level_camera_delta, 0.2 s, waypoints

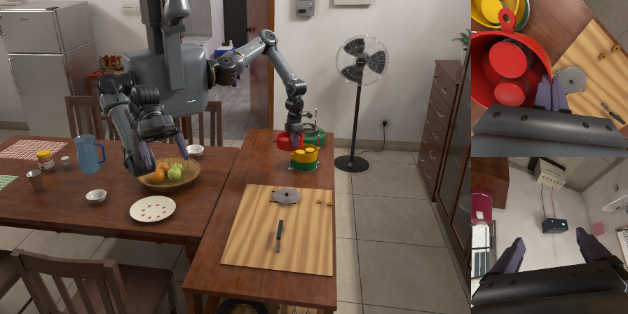R -205 523 1010, 35 62 -70, 90 0 45, 94. L 265 906 1875, 4 100 0, 28 -1 -96, 6. Base. Camera 1144, -2 46 89, 100 3 0

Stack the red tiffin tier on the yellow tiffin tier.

R500500500 L532485539500496501494 B500500500
